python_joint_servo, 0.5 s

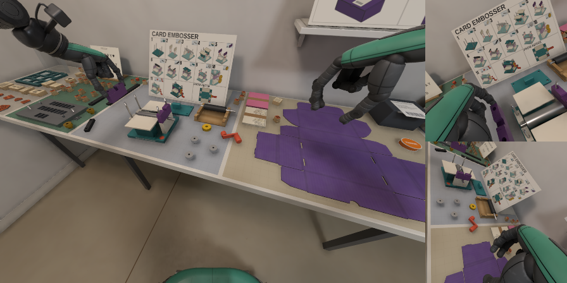R joints 116 82 -67 129 -80 80 -159, 429 -228 233, 0 0 -100, 87 49 0, 36, tips 15 21 124, 24 72 125, 6 72 125, -10 41 66, -21 39 60. L joints 108 60 -77 77 94 -69 9, 652 325 173, -5 -20 -98, -98 20 1, 48, tips 15 -3 124, 16 -88 126, 6 -44 63, -10 -43 56, -22 -41 51. Torso joints 148. Base. Head 0 32. Camera 199 0 386, 69 0 -72, 0 -100 0
right.servo_j([2.018, 1.436, -1.164, 2.248, -1.391, 1.404, -2.769])
right.gripper.move(0.036)
right.move_thumb(0.015, 0.021, 0.124)
right.move_index(0.024, 0.072, 0.125)
right.move_middle(0.006, 0.072, 0.125)
right.move_ring(-0.010, 0.041, 0.066)
right.move_little(-0.021, 0.039, 0.060)
left.servo_j([1.887, 1.052, -1.340, 1.343, 1.649, -1.198, 0.157])
left.gripper.move(0.048)
left.move_thumb(0.015, -0.003, 0.124)
left.move_index(0.016, -0.088, 0.126)
left.move_middle(0.006, -0.044, 0.063)
left.move_ring(-0.010, -0.043, 0.056)
left.move_little(-0.022, -0.041, 0.051)
torso.move(0.148)
base.move(0.000, 0.000, 0.000)
head.move(-0.001, 0.553)

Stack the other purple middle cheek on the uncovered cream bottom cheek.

right.servo_j([2.018, 1.437, -1.164, 2.248, -1.391, 1.403, -2.770])
right.move_ring(-0.010, 0.040, 0.065)
left.servo_j([1.896, 1.000, -1.333, 1.366, 1.615, -1.207, 0.227])
left.gripper.move(0.032)
left.move_thumb(0.016, -0.027, 0.123)
left.move_index(0.017, -0.066, 0.124)
left.move_middle(0.006, -0.045, 0.063)
left.move_little(-0.021, -0.041, 0.051)
head.move(0.001, 0.553)
